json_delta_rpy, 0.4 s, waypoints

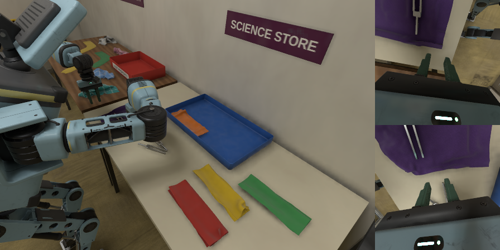R 493 -63 71, 0 5 -100, 100 0 0, 33. L 388 225 100, -1 -15 -99, -100 6 0, 32. Base. Camera 105 -842 714, 53 58 -62, 75 -66 2

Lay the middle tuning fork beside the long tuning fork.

{"right": {"position": {"x": 16.8, "y": -98.1, "z": -18.3}, "rotation": {"roll": -2.8, "pitch": 0.2, "yaw": 0.4}}, "left": {"position": {"x": 0.2, "y": -0.1, "z": 0.3}}}
